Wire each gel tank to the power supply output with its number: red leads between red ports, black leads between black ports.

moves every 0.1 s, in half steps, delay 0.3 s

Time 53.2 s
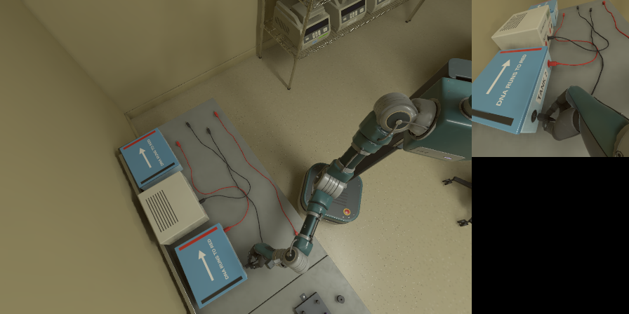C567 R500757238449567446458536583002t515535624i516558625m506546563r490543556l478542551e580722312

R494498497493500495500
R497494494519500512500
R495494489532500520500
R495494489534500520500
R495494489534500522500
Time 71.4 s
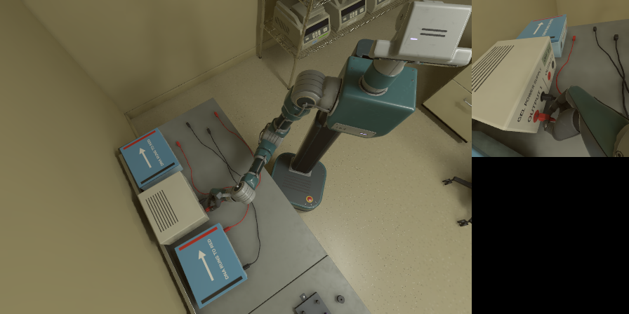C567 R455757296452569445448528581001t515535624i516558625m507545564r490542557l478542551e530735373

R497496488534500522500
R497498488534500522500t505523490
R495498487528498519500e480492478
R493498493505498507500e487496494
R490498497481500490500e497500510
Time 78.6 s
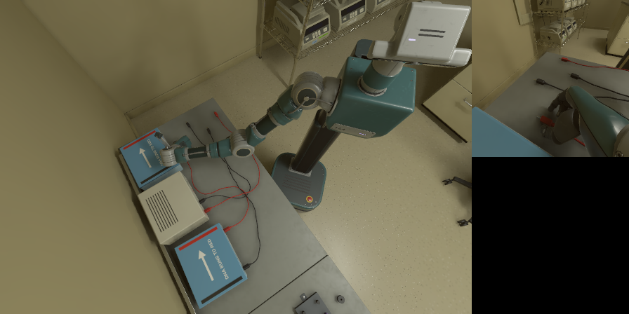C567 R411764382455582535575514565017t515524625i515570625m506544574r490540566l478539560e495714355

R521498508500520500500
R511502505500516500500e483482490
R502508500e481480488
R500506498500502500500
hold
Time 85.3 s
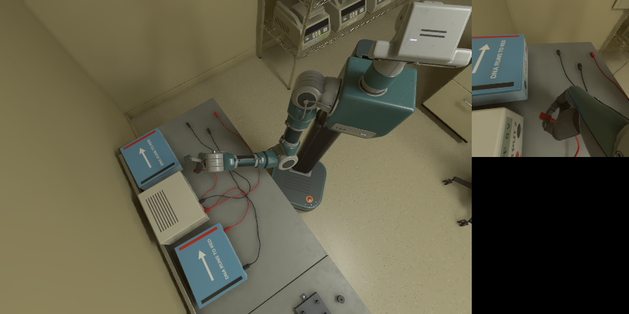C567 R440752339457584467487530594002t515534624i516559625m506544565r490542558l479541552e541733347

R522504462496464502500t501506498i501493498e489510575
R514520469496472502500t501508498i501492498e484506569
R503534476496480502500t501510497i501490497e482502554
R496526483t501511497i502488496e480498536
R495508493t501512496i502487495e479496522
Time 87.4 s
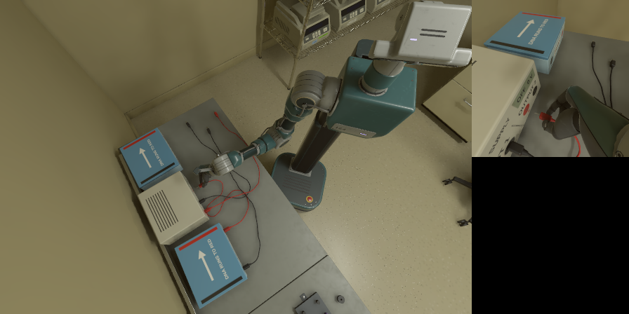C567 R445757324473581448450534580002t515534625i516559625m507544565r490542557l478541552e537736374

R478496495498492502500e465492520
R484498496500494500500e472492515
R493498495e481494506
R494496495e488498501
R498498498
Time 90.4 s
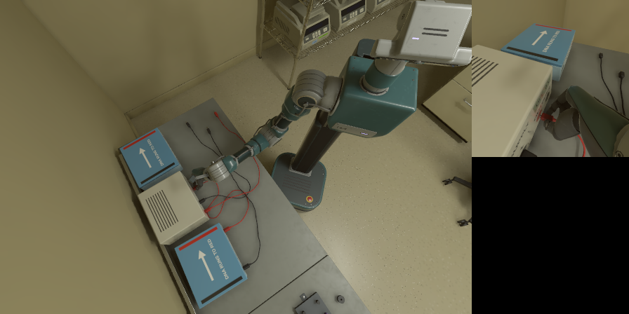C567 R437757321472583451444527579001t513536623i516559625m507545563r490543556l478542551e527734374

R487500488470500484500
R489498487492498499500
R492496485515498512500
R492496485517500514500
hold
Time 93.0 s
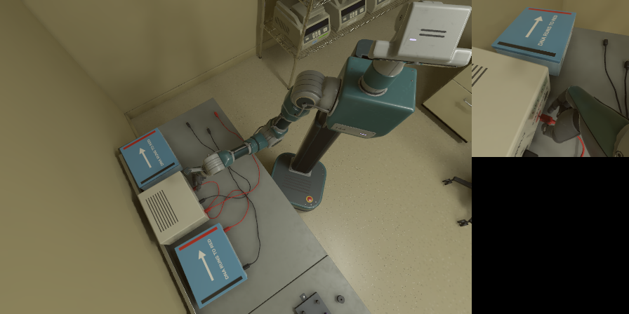C567 R438757321476579444450539577011t514528625i515565625m507542572r490540565l478540559e529734374

R502498502t500503500i500497500
Rt500505500i501495500
Rt500505500i501495500m500500501
Rt500505500i501495500
Rt500499500i500495500
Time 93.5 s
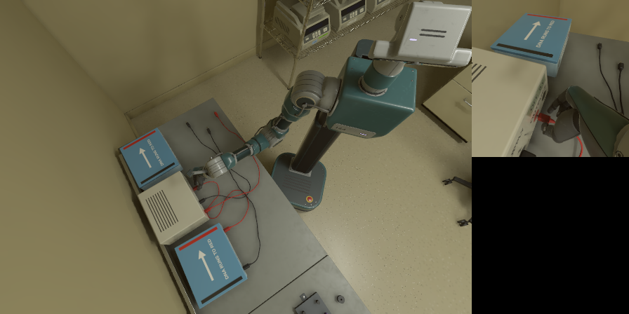C567 R439757322473581448450535580010t515529624i515565625m506543574r490540566l479539560e529734374

Rt500499500i500495500
Rt500505499i500497499
Rt501514496i501492496m500500498r500500498l500501498
Rt502521493i503486494m500500497r500500497l500500497
Rt502521493i503483493l501500497
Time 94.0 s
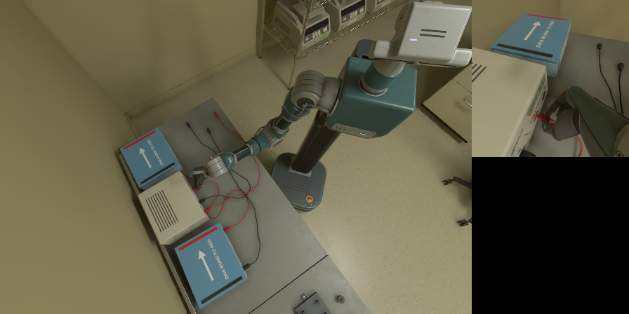C567 R439757322473581448450535580004t515531625i516558626m506543574r490540566l479539560e529734374

Rt502519493m500500497r500500497l501500497
Rm500500497r500500497
Rm500500497l500500498
Rm500500497r500500497l500500498
hold
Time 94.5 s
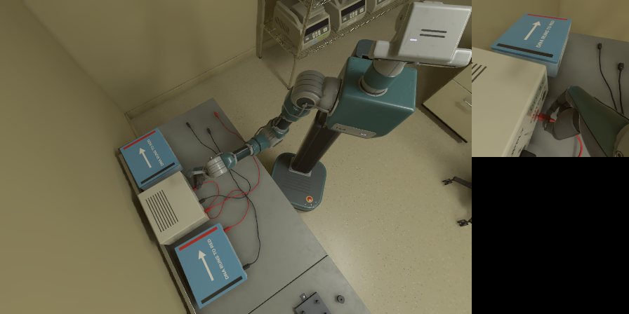C567 R439757322473581448450535580001t515535624i516558625m506544571r490540563l479539557e529734374

Rt503521492i504480492m500500497r500501497l500501498
R500498502495502493500t503525489i504476489m500500497l500501498
R498498500489504489500t503526489i503475488m500500497
R496496498485504488500m500500497r499501498l500501499
R496498498483504488500t503526489m500501498l500501499e489496495
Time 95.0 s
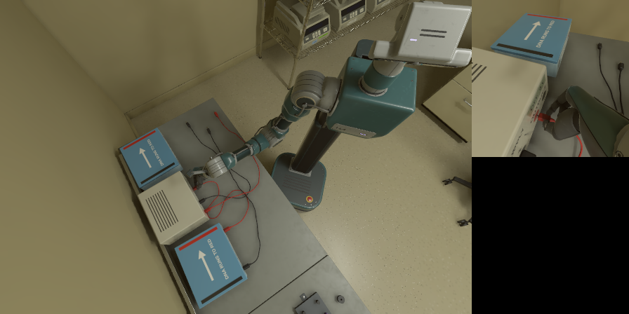C567 R439757322473581448450535580001t515535624i517558625m506544567r490540559l479540553e529734374

R492500497476502483500
R490498497474500483500t506526489m500501499r500502499l500501499
R493496493492500497500
R495494489517500514500
R498494486530498522500
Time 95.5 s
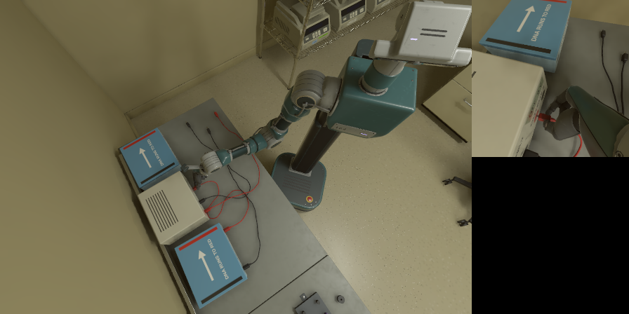C567 R438757322481576438459551575001t513535624i518558625m506545563r490542556l478541551e527734372

R498494486533498524500
R496494485533500524500
R496496485533500524500
R496496485533500524500t508526489
R496496485528498521500
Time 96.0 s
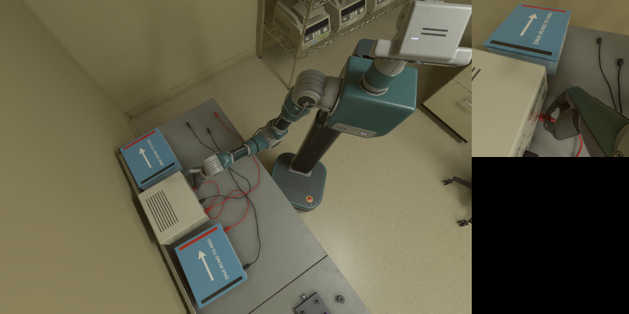C567 R438757322475582448455538581001t513535624i517558625m506545563r490543556l478542551e527734372

R491498489505498507500
R487498494481500490500e492498501
R486498496468500482500t509526489e494498501
R486500496468498482500e496500500
R489500493479498490500t511526489i503476489e496500498
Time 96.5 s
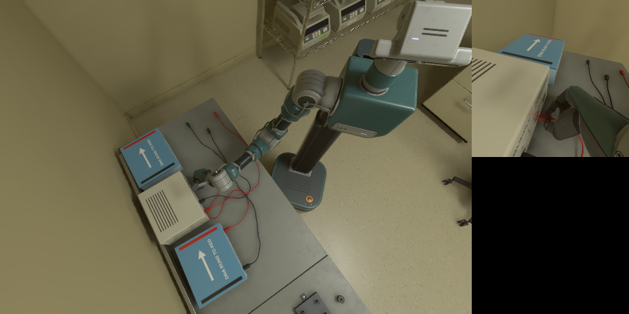C567 R438757321463587468451511587001t513535624i517558625m506545563r490543556l478542551e526733371

hold
R491498489496500502500
hold
Rt512525490i504478490
R494498495500500502500t512523491i504479491
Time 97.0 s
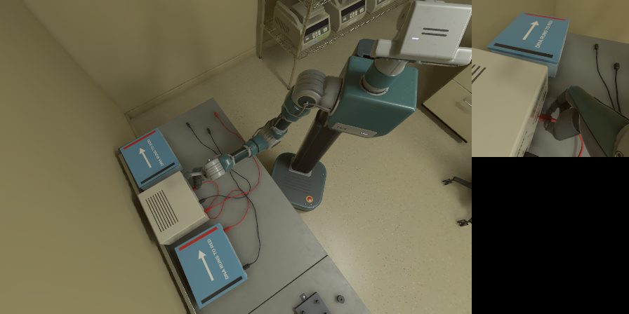C567 R438757321474583451454534582001t512535624i516558625m506545563r490543556l478542551e526734371

R500498502500500500500t510519493i503483493
R500500502t504508498i501493498
R500500500t498500500i500501500
Rt499500500
Rt500499500i500502500
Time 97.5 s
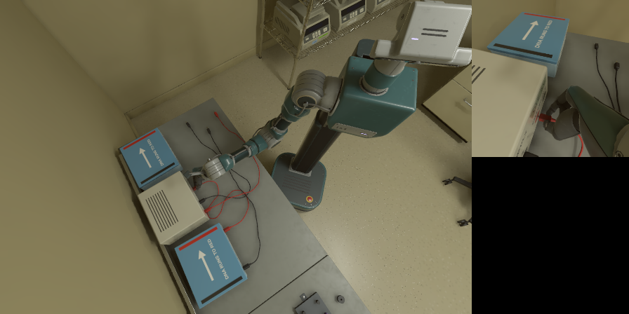C567 R438756321474583450454535582001t514535624i516558625m506545563r490543556l478542551e527734372

Rt501499499i500502500
Rt501496499i500505500m500500501
Rt502496500i499505500m500500502r500499502l500499501
Rt503496500m500499507r500498506l501498505
Rt502498500m500499504r500498504l500498504
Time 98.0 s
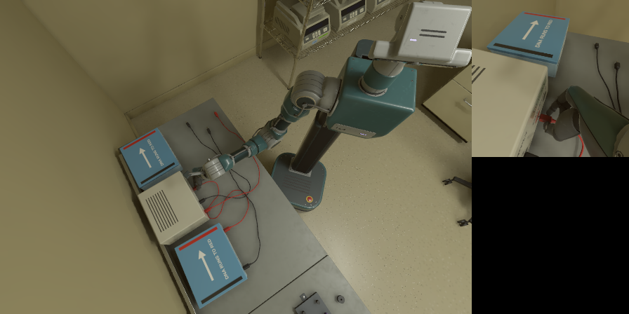C567 R438757321474583450454535582005t512532624i516560625m506545563r490543556l478542551e527734372

Rt502500500m500499507r500498507l501498506
R506498503500496502500m500501504
R510498503497492506500i500499500m500500506r500499505l501500504
R510500503t500504500i500496500
hold
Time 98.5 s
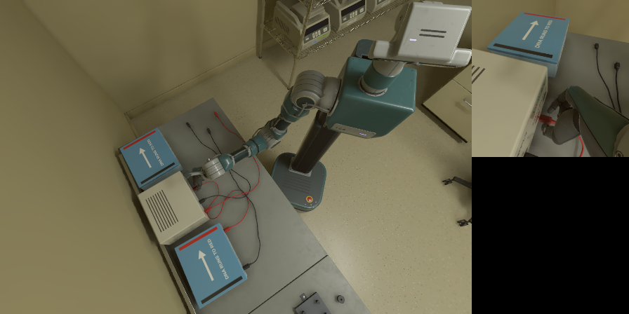C567 R438757321474583450454535582011t515528624i515565625m507544568r490541561l478539555e527734372

Ri501495500
Rt500503500i501495500
Ri501495500
Rt500503500i500495500
Rt500504499i500495498
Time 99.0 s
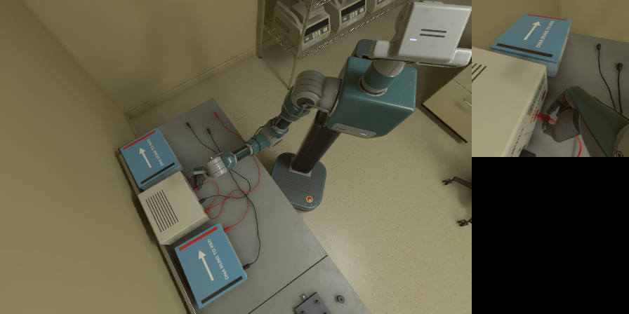C567 R439757322473582449451534580006t515531624i515561625m507544574r490540566l479539559e529734374

Rt501511497i502489496m500500497r500500498l500500498
Rt502518494i503483493r500500497
Rm500500497l501500497
Rt502518494i503482493m500500497r500500497
Rm500500497r500500497l501501498
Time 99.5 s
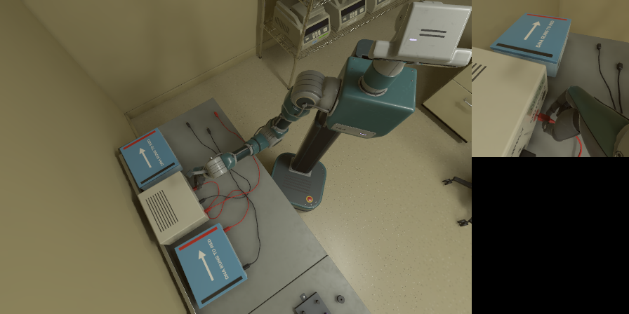C567 R439757322473582449451534580003t515533624i516558625m507544574r490540566l479539559e529734374

Rm500500497l500500498
Ri503483493m500500497r500500497l500500498
R502498500498500500500t502519493i503481492m500500497l500500498
R498498502489498493500t503525490i505476489m500500497r500501497l500501498
R494498501478498483500i505475488m500500497l500501498
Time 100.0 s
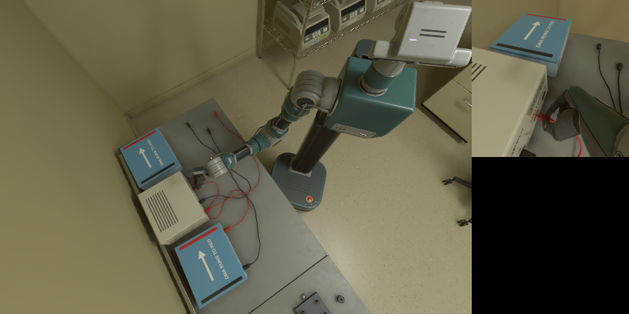C567 R439757322473582449451534580002t515534624i516557625m507544569r490540561l479540555e529734374

R490500501470500478500t503525490m500500497r500501498l500501498
R490500499468500478500m500501498r500501498
R493498495487500492500
R495496491513500510500
R497494488530500522500m500500499r499502499l500501499
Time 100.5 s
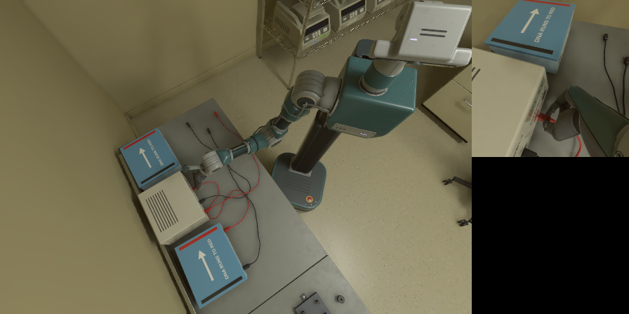C567 R438757322482576438455550574001t514534624i516557625m507544564r490541558l479541552e528734373

R498494486533500524500e490496503
R498494486533498524500
R498496486533498524500
R498496486533500524500t507525490
R496496485531500524500
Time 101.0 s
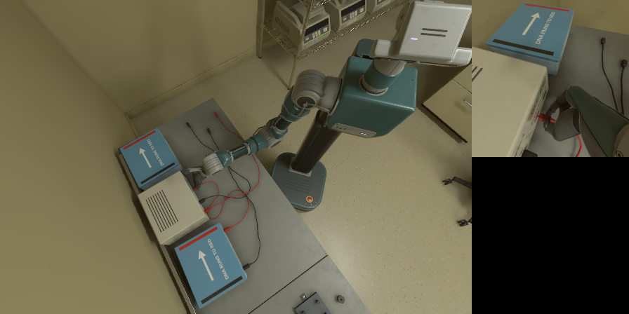C567 R438757322477581446452539579001t513535624i516557625m507545563r490542556l478542551e527734373

R493496489511500509500
R489498495485498492500
R486500496468498484500
R486500496466500482500
R489500495477500487500
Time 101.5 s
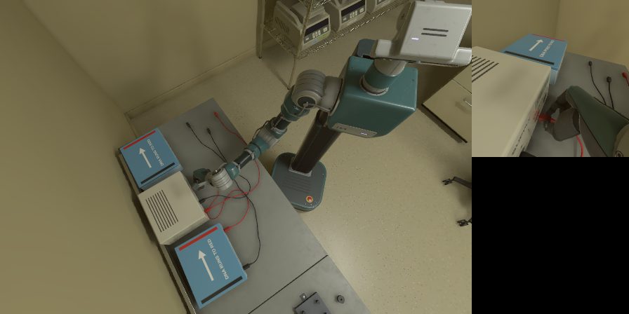C567 R438756321464588468448510585001t513535624i516557625m507545562r490543556l478542551e525733372

hold
R491500491496500502500
hold
Rt509525490
R493500491494502497500e492498499
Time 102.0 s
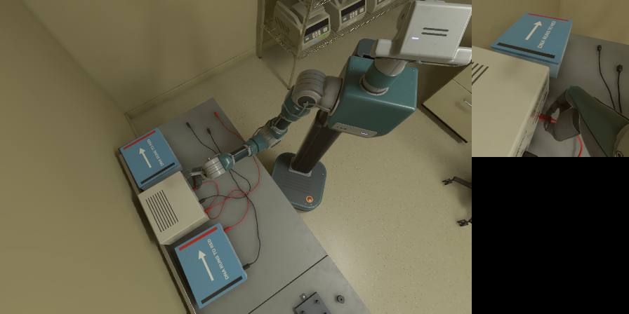C567 R438756321475583450451534580001t512534624i516557625m507545562r490543556l478542551e526734372

R495500493487504494500
R495500493483506492500
R497500494483508490500
R493500493477506487500
R489500493472502485500
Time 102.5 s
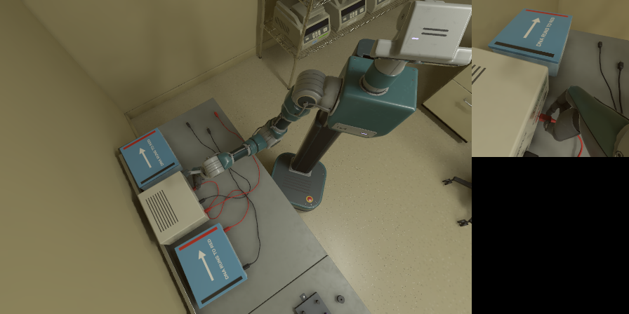C567 R438756321477581446454539579001t512535624i516557625m507545562r490543556l478542551e526734372

R489498489489500495500t510525490i505476489
R495496487515500510500
R500494486530500522500
R498494486533500524500
R498496486533500524500
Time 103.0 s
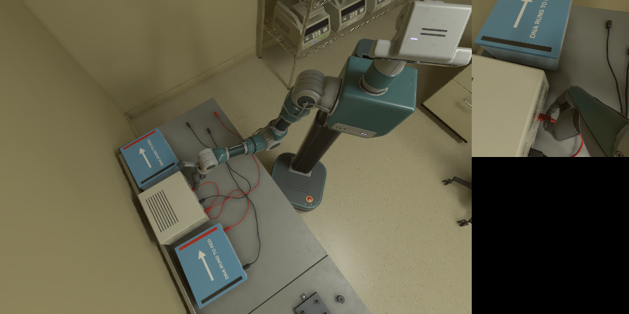C567 R437757321483573434462556573001t513535624i516557625m507545562r490543556l478542551e526734370

R496496485533500524500
R496498485533498524500t508522491i505474488e486496498
R496498485531498524500e484496498
R491498489511500509500e490496497
R489500495485500492500i506473487
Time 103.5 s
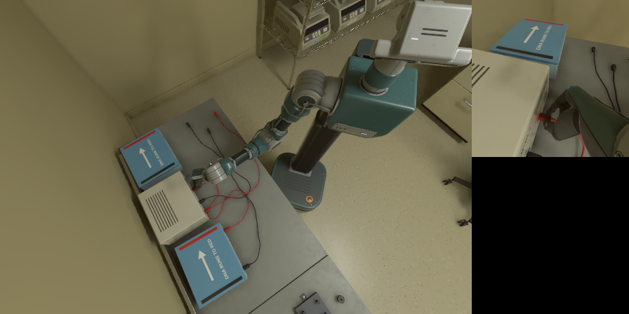C567 R438756320468585458454525585001t514536623i516559626m507545562r490543556l478542551e526734370

R486500498470500484500
R486500498466500482500
R487500494475500487500
hold
Rt505524490i505475488
